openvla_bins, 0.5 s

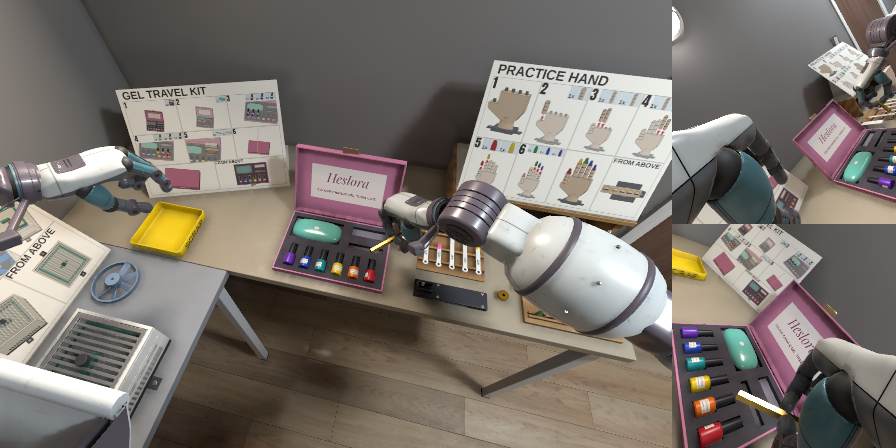R 137 32 747, -4 57 82, -46 -74 49, 0, tips 24 43 133, 27 68 135, 9 54 81. L -358 -55 628, 31 29 90, -67 75 -1, 19, tips 21 -30 153, 23 -85 155, 8 -54 93. Base. Head 13 54. Camera 743, 0 -58 -81

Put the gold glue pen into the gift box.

115 133 153 124 193 210 0 128 128 128 128 128 128 128 128 128 128 128 128 128 128 128 40 128 128 128 128 128 128 128 128 128 128 128 128 128 128
